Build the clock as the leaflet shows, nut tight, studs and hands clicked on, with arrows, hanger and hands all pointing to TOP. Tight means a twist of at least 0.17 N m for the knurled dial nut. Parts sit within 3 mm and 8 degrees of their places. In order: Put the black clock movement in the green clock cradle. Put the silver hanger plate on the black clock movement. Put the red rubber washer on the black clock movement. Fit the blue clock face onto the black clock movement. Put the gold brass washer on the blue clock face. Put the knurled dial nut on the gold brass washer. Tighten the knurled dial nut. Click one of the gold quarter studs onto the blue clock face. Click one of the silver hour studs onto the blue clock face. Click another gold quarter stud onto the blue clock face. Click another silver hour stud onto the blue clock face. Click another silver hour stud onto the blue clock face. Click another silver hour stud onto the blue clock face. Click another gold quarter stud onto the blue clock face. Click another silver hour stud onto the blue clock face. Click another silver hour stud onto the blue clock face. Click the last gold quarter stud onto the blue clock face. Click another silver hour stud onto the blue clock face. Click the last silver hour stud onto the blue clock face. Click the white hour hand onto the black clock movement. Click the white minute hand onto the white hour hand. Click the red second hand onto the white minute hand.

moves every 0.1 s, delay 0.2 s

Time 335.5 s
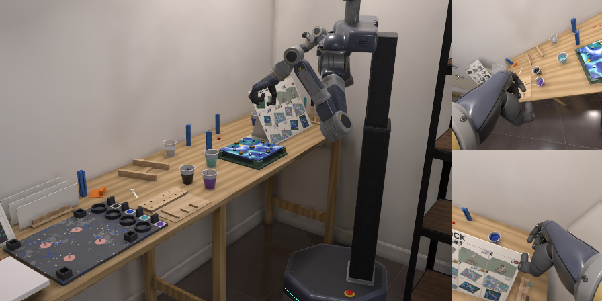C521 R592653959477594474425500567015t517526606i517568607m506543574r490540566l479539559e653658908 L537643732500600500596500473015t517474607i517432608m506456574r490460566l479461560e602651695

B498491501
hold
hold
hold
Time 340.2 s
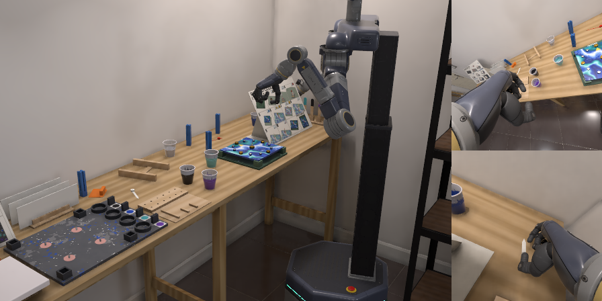C521 R591724986480594473421500561015t517526606i517568607m506543574r490540566l479539559e643662913 L540643737500600500597500474015t517474607i517432608m506456574r490460566l479461560e605651701

R502520501500502500500
R501516500
R500510499
R501505500
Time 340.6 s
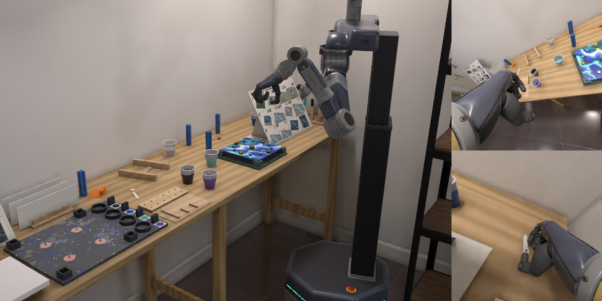C521 R591732986478594473422500562015t517526606i517568607m506543574r490540566l479539559e640661915 L540643737500600500597500474015t517474607i517432608m506456574r490460566l479461560e605651701

hold
hold
hold
Rt500504500i500497501
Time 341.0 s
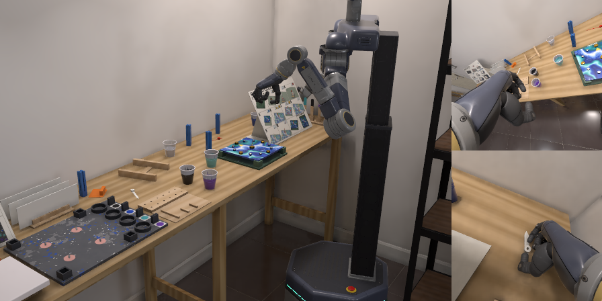C521 R591735986478594473422500563015t517526606i518568607m506543574r490540566l479539559e639659917 L540643737500600500597500474015t517474607i517432608m506456574r490460566l479461560e605651701

Rt500505500i500496500
Ri500496500
Ri500495500
Rt500497500
Ri501495500
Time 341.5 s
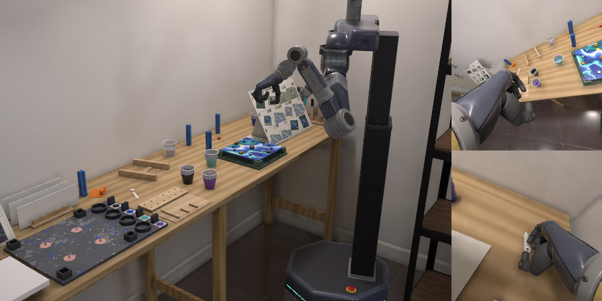C521 R591735986478594473422500563010t517529606i518565607m506543574r490540566l479539559e639659916 L540643737500600500597500474015t517474607i517432608m506456574r490460566l479461560e605651701

Ri501495500
Ri501495500
Ri500496500
Ri500496500
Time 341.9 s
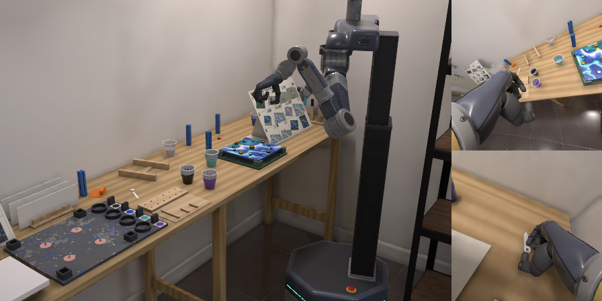C521 R591735986478594473422500563010t517527606i519559607m506543574r490540566l479539559e639659916 L540643737500600500597500474015t517474607i517432608m506456574r490460566l479461560e605651701

Ri500496500
Ri501496500
Rt500501500i500500499
Rt500504499i500499499m500500499r500500499l500501499
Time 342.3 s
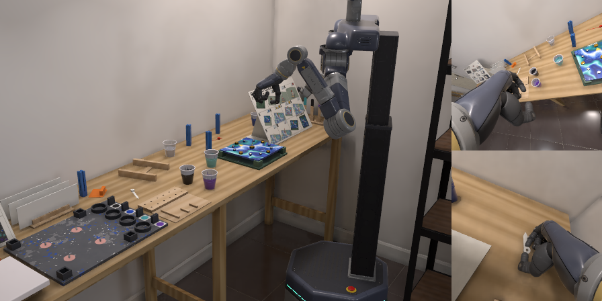C521 R591735986478594473422500563008t517526606i519555607m506543574r490540566l479539559e639659916 L540643737500600500597500474015t517474607i517432608m506456574r490460566l479461560e605651701

Rt500507498i500497498m500500497r500500497l501500497
Rt500503499i500498499l501500497
Rt500500499m500500497r500500497l500500497
Rm500500497r500500497
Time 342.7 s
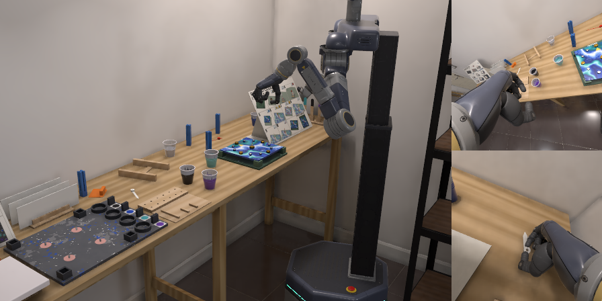C521 R591735986478594473422500563006t518529607i519555607m506543573r490540565l479539558e639659916 L540643737500600500597500474015t517474607i517432608m506456574r490460566l479461560e605651701

Rm500500497
R501497499m500500497r499501498l500501499
R501494499
R501491500t499502499
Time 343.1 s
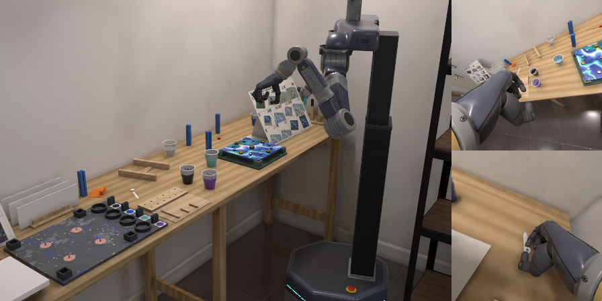C521 R591735986479594473422500563006t518528606i519555607m506543568r491540561l479539555e639659916 L540643737500600500597500474015t517474607i517432608m506456574r490460566l479461560e605651701

R501489500
R501492499
hold
R500499499
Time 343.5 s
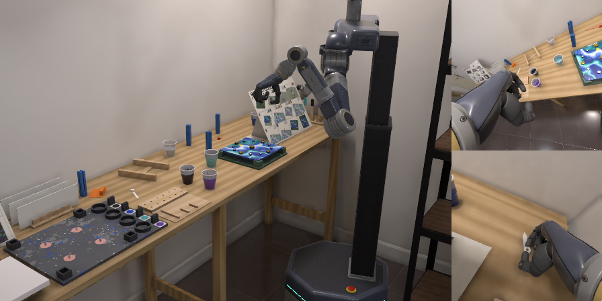C521 R591731987478594473422500563006t517529606i519555608m506543567r490541560l478540554e640661915 L540643737500600500597500474015t517474607i517432608m506456574r490460566l479461560e605651701

hold
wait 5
R501485500e509503497
R501468500e514505494
R501455499e514504494
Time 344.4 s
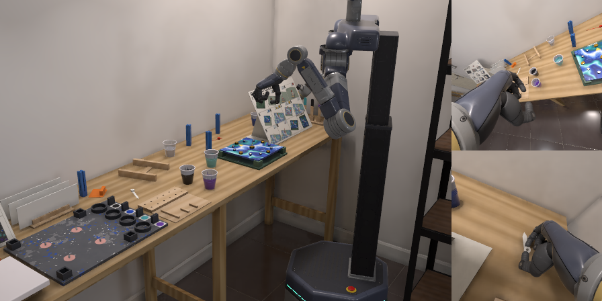C521 R591731986478594473422500563006t517529606i519555608m506543567r490541560l478540554e641661915 L540643737500600500597500474015t517474607i517432608m506456574r490460566l479461560e605651701

R501445499t501502499i501495498m500501499r500501499l500501499e512500497
R501442499t501503499m500501498r500501498l500501498e510496501
R501442499i501494497m500501498r500501498e508493506
R501441500t500504498m500501498r500501498l500501498e507490509
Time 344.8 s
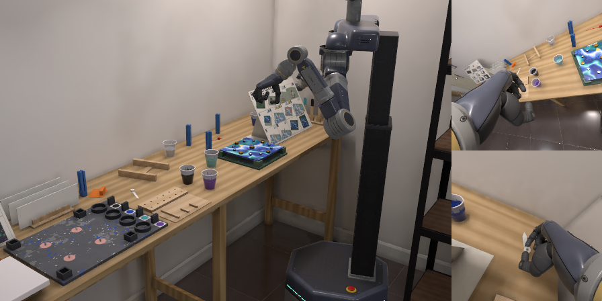C521 R591712986479594474422500563006t517529606i519555608m506544567r490541560l478540554e647663912 L540643737500600500597500474015t517474607i517432608m506456574r490460566l479461560e605651701

R501441500i501493496m500500498r500501498e506486512
R501441499e505483514
R501441499m500500499r500501499
R501442497
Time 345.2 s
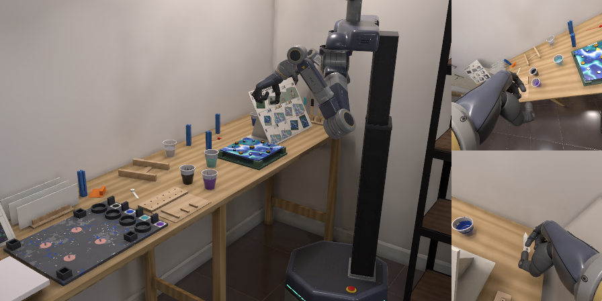C521 R591687986479594474422500563006t518530607i519555608m506545564r490542557l478542552e650659916 L540643737500600500597500474015t517474607i517432608m506456574r490460566l479461560e605651701

R499445491500501501500
R495457474500502501500t499503497
R492472457500503500500e506511490
R491487447499504500500e506520482
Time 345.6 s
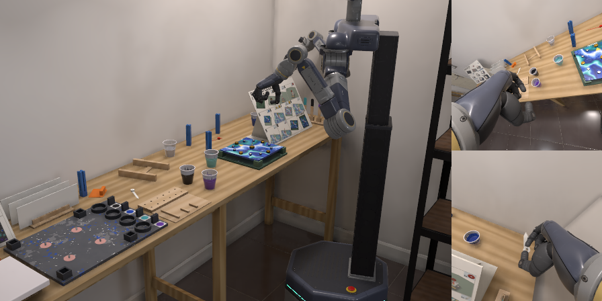C521 R591664985478594474422500563006t518530607i519555608m506545563r490543556l478542551e651651922 L540643737500600500597500474015t517474607i517432608m506456574r490460566l479461560e605651701

R490497442499503501500
R489501441499503501500
R489501442499503500500
R489502442499503500500
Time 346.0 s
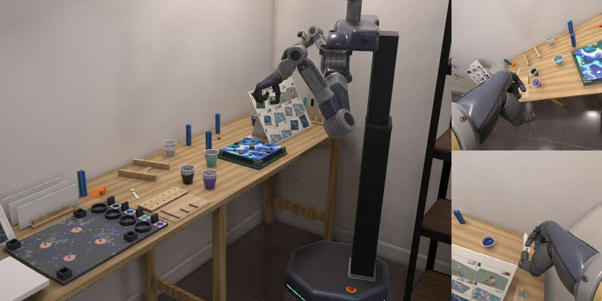C521 R587654963476594475426499567006t518530607i519556608m506545563r490543556l478542551e653659915 L540643737500600500597500474015t517474607i517432608m506456574r490460566l479461560e605651701

R488502442499503500500e495518477
R488502442499503500500e495516478
R488503443500503501500e492515478
R486505443500502501500e489515477
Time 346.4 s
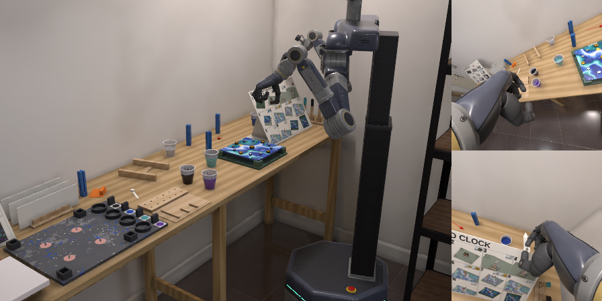C521 R581654938475594477430499571006t518530607i519556608m506545563r490543556l478542551e650669904 L540643737500600500597500474015t517474607i517432608m506456574r490460566l479461560e605651701

R484506444499503500500e487512478
R483508445499503500500e486511477
R482510447500503500500e487511476
R481512448499503500500e488509477
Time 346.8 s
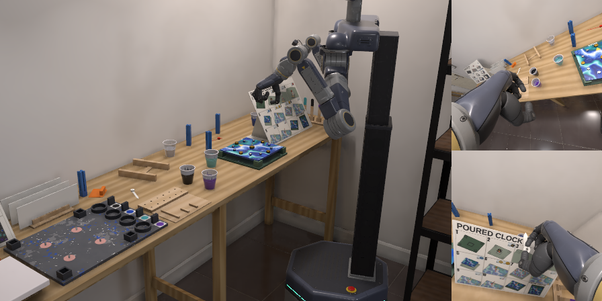C521 R574656912473594478434498575006t518530607i519556608m506545563r490543556l478542551e646675893 L540643737500600500597500474015t517474607i517432608m506456574r490460566l479461560e605651701

R480514448499503500500e489507479
R478516449500503501500e489506484
R477516451500503501500e487503492
R475518453500503500500e483499501
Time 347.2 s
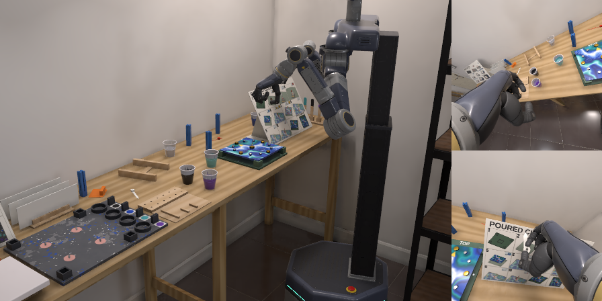C521 R565662889472593479438499578006t518530607i519556608m506545563r490543556l478542551e640679883 L540643737500600500597500474015t517474607i517432608m506456574r490460566l479461560e605651701

R474520454500503501500t498503498i502492495e476496507
R474520454500504501500e468495509
R474520454499504501500e461493506
R474520453499503501500e459491500
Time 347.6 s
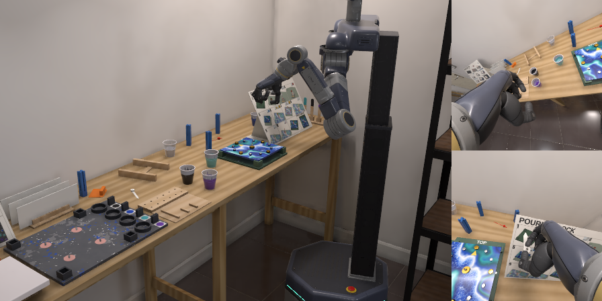C521 R554670867470593481442498581006t518530607i519556608m506545563r490543556l478542551e632679883 L540643737500600500597500474015t517474607i517432608m506456574r490460566l479461560e605651701

R475521453500503501500e459490493
R476525455500503500500e464491487
R477531459499503500500e471493484
R481539466499503501500
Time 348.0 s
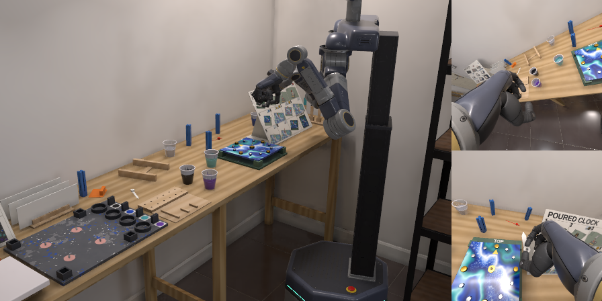C521 R541680846468593483447497584005t517530607i520555608m506545563r490543556l478542551e614675883 L540643737500600500597500474015t517474607i517432608m506456574r490460566l479461560e605651701

R486545474499503501500
R492547484499503500500
R497545493499502500500
R500537499499501500500e507503499
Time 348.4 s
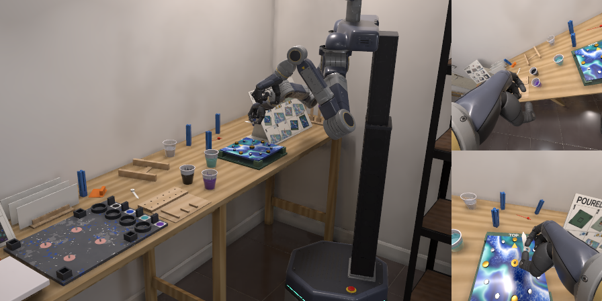C521 R532696830467593485451496587005t517530607i520555608m506545563r490543556l478542551e605674876 L540643736500600500597500474015t517474607i517432608m506456574r490460566l479461560e605651701

R502526501
R502513502
Rt500501498i500494496
Rt500499499i500496497m500500501
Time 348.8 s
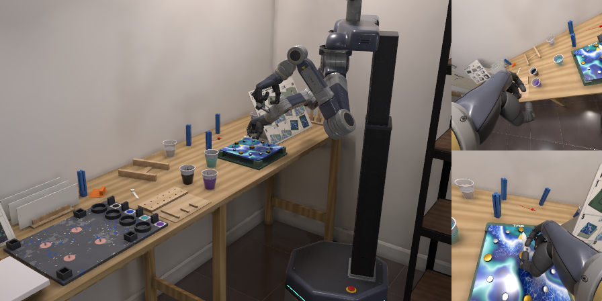C521 R531713828466593485453497588005t517530607i520555608m506545563r490543556l478542551e608675874 L540643737500600500597500474015t517474607i517432608m506456574r490460566l479461560e605651701

Ri500495497m500499502r500499501l501499501
Rm500499503r500499502l501499502
Rr500499502
hold
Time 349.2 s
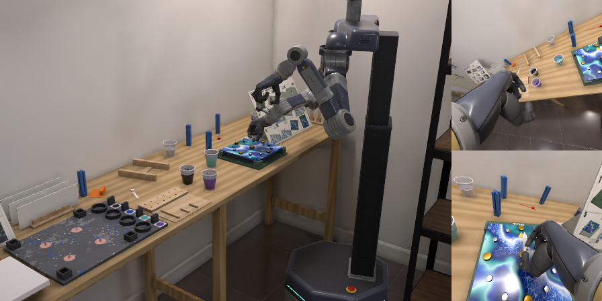C521 R531714828467593485453497588006t517529607i519555608m506545564r490543557l478542551e608675874 L540643736500600500597500474015t517474607i517432608m506456574r490460566l479461560e605651701

R501500502
hold
hold
hold
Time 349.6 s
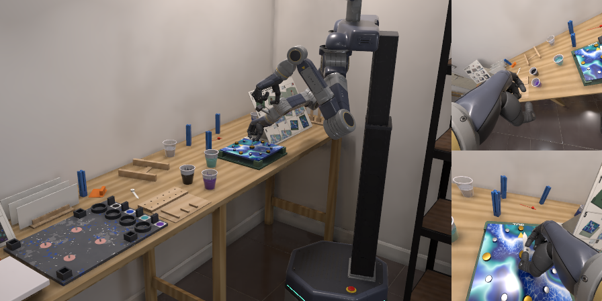C521 R531714829467593485453497588006t517528607i519555608m506544566r490542559l478541553e608675874 L540643736500600500597500474015t517474607i517432608m506456574r490460566l479461560e605651701

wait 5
R501500501499500500500
R500501502497500500500
R500503503497500499500
R501504502
R501505501
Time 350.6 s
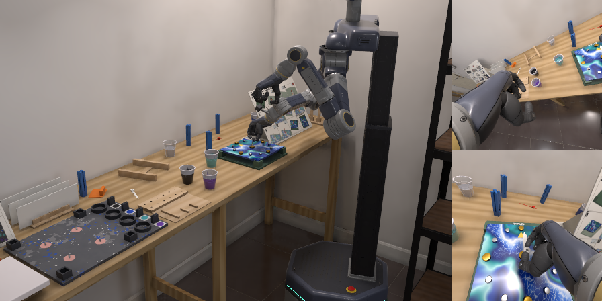C521 R531714829467593483453500588006t517528607i519555608m506544566r490542559l478541553e609675875 L540643736500600500597500474015t517474607i517432608m506456574r490460566l479461560e605651701

R501505500
R501505500
R501505501
R501505501
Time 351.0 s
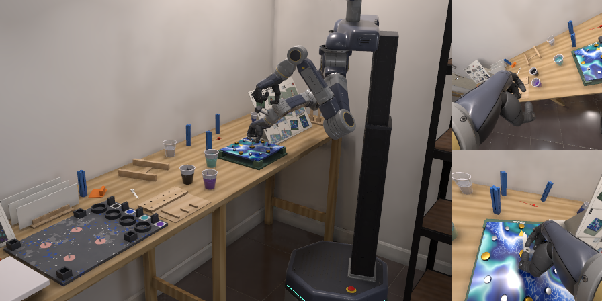C521 R531717829468593482453500588006t517528607i519555608m506544566r490542559l478541553e610676875 L540643736500600500597500474015t517474607i517432608m506456574r490460566l479461560e605651701

R501505501
R501505501
R501504500
hold
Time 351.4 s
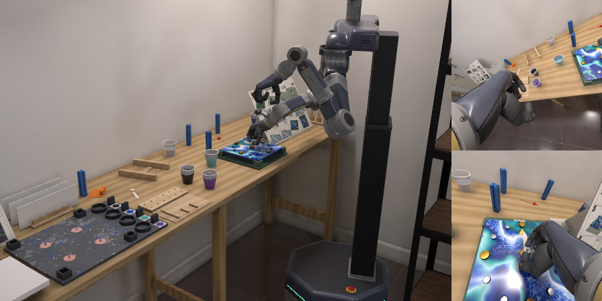C521 R531719829468593482453500588006t517528607i519555608m506544566r490542559l478541553e610676875 L540643737500600500597500474015t517474607i517432608m506456574r490460566l479461560e605651701

hold
R502501501
R501502501
R501503501
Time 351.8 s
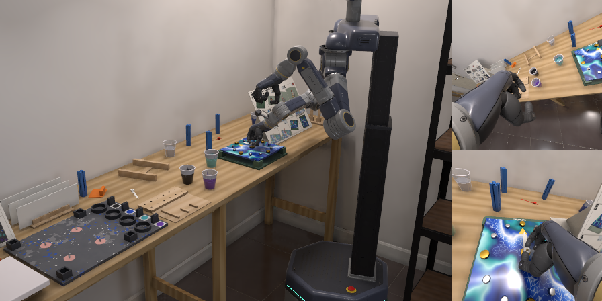C521 R531720829468593482453500588006t517528607i519555608m506544566r490542559l478541553e611676874 L540643736500600500597500474015t517474607i517432608m506456574r490460566l479461560e605651701

R501503501
Rt500502499m500500501r500500501
R502502500
Rt500503499i501495498m500501499r500500499
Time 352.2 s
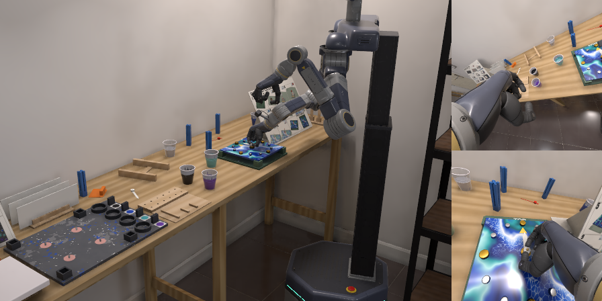C521 R530721829467593482453500588006t517528607i519554607m506544566r490542559l478541553e611676874 L540643736500600500597500474015t517474607i517432608m506456574r490460566l479461560e605651701

Rt500504498i501495497m500501498r500501498l500500499
Rt500503499i501496498
R501501501t500500499i500498499m500499501r500500501
R501500501t500498500i499500500l500500501
Rt500496501i500502500
R501498501t500496501i500503500
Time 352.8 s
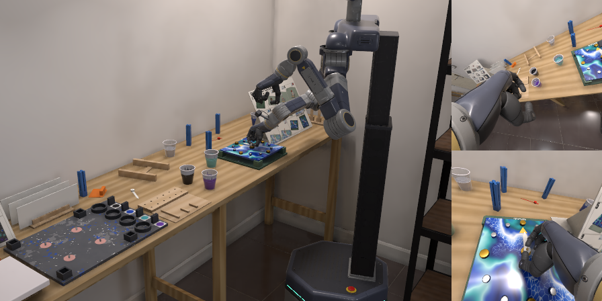C521 R531721829467593482453500588006t517529607i519555607m506544565r490542558l478541552e611676874 L540643736500600500597500474015t517474607i517432608m506456574r490460566l479461560e605651701

R501487501t499496501i499504500
R498474502500498500500t500499499i499507500m500500502r500499502l500500501
R486465509499487500500t500503499i499506500r500498503l500500502e496496515
R472460517499474500500t500505499i499505500m500500506r500498503l500500503e496493526
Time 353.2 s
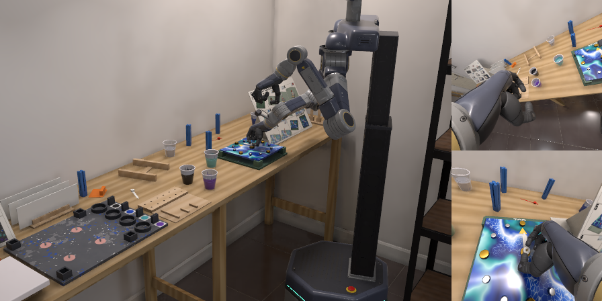C521 R531719829468593482453500588012t517525608i519558607m506544566r490542559l478541553e611676874 L540643737500600500596500474015t517474607i517432608m506456574r490460566l479461560e605651701

R465458521500468500500m500500506r500499503l501498503e492488531
R464458521500467501500l501498503e485482532
R468463518500470501500r500500502l501499503e482479530
R474469515500475501500t501500500m500500501r500500502e481478525
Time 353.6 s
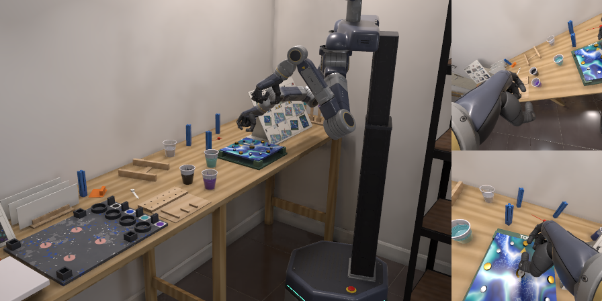C521 R520702835476593472427501568011t517528607i518565607m506543572r490540563l478540556e608673884 L540643736500600500597500474015t517474607i517432608m506456574r490460566l479461560e605651701

R481476511500481501500
R487483508500487500500
R494491504500493500500
R499497502
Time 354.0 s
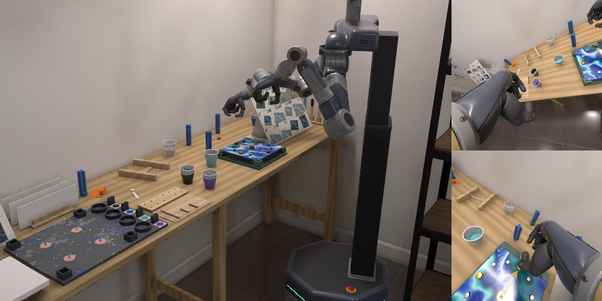C521 R508689841487593465406500535011t518529607i517565607m506543574r490540565l479539559e601664895 L540643737500600500596500474015t517474607i517432608m506456574r490460566l479461560e605651701

hold
hold
hold
hold
B500501500
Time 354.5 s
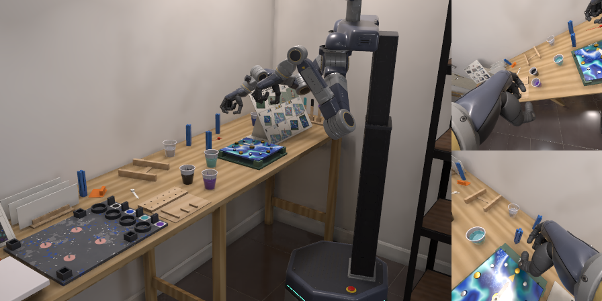C521 R506686842489593465404500530011t518529607i517565607m506543574r490540566l479539559e599662897 L540643736500600500597500474015t517474607i517432608m506456574r490460566l479461560e605651701

B502506500
B504512500
B506518500
B507524500
R500499498500500500500 B509530500
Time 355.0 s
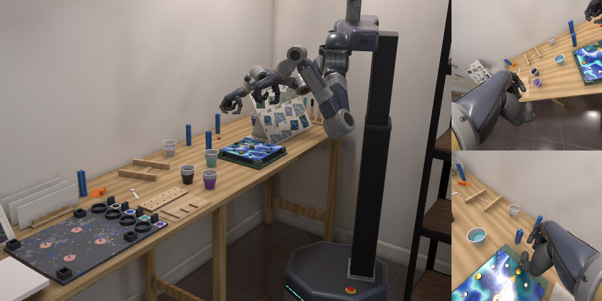C521 R505686841489593464405500530011t518529607i517565607m506543574r490540566l479539559e598662895 L539643735500600500597500474015t517474607i517432608m506456574r490460566l479461560e604651699

R500499498 B511536501
B512541501
B513545500
B515548500
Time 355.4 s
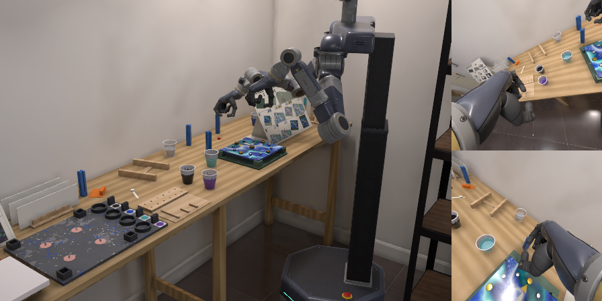C521 R498686829489593464404500530011t518529607i517565607m506543574r490540566l479539559e590662883 L531643723500600500597500474015t517474607i517432608m506456574r490460566l479461560e597651687

B516552501
B517556501
B518559500
B518561500
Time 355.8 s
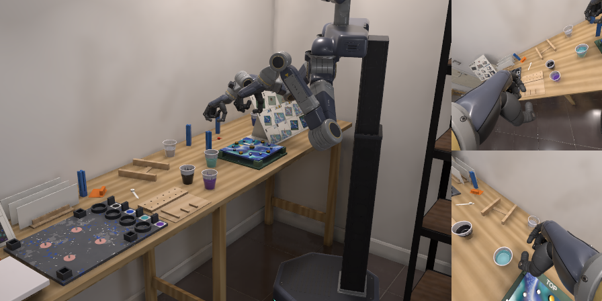C521 R485686809489593464404500529011t518529607i517565607m506543574r490540566l479539559e578662864 L520643704500600500597500474015t517474607i517432608m506456574r490460566l479461560e585651668

B518562501
R502499500 B519563501
B519563500
B519563500
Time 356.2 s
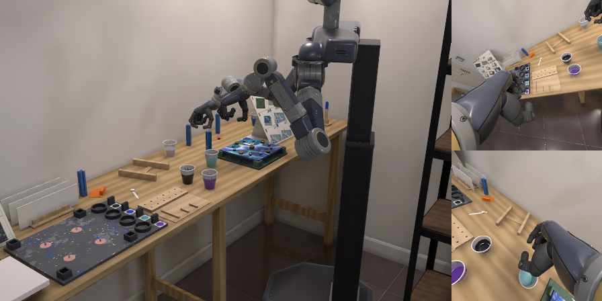C521 R470687785490593464404500529011t518529607i517565607m506543574r490540566l479539559e563662840 L505643679500600500597500474015t517474607i517432608m506456574r490460566l479461560e570651644

B519562501
B518561501
B518558500
B517555500
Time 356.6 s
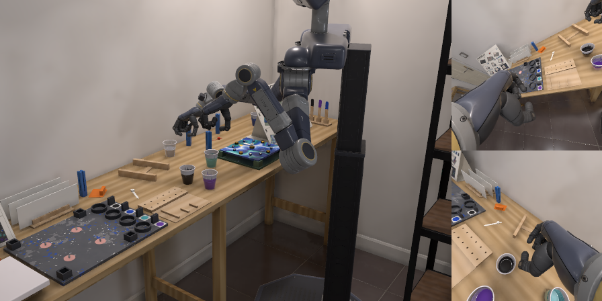C521 R455686760490593464404500529011t518529607i517565607m506543574r490540566l479539559e547662815 L489643654500600500597500474015t517474607i517432608m506456574r490460566l479461560e555651619

B516552501
B514549501
B513544500
B512539500
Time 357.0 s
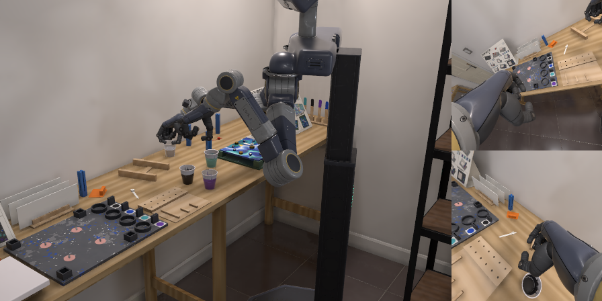C521 R441687737490593464404501529011t518529607i517565607m506543574r490540566l479539559e534662793 L475643632500600501597500475015t517474607i517432608m506456574r490460566l479461560e541651597

B511534500
B509529500
B507523500
B505517500
